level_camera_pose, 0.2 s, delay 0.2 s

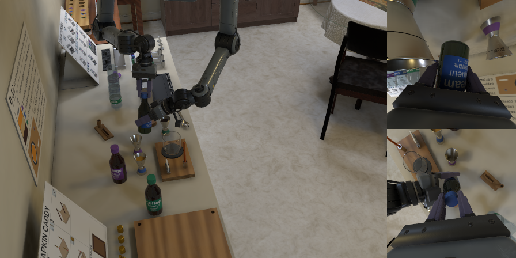R -229 1047 1546, -6 95 -31, -100 -3 9, 31. L -249 1158 1515, -85 53 4, -25 -32 -91, 61. Base. Camera 1251, -2 62 78, 100 3 0
R443762637494595469400497509031 L438790629415553504475468409061 B500500500

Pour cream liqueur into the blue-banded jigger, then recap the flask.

R443763637495595469442523578020 L438789629415553504476468408040
